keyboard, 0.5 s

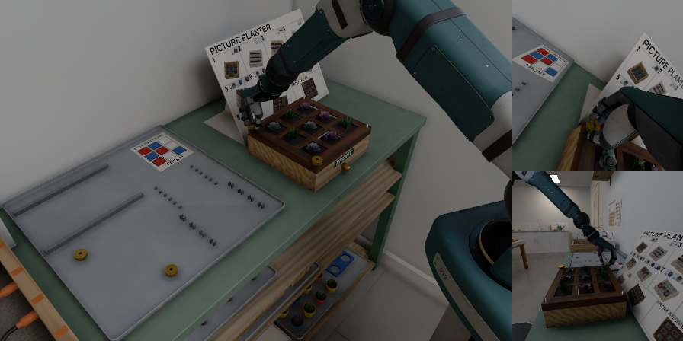R -16 625 937, -2 100 -1, -50 0 87, 17, tips 11 31 124, 24 61 125, 6 63 125. Base. Camera 730, -1 65 76, 100 1 0

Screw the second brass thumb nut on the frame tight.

> d2 w1 k4 e14 j10 x15 thumb 1 0 0
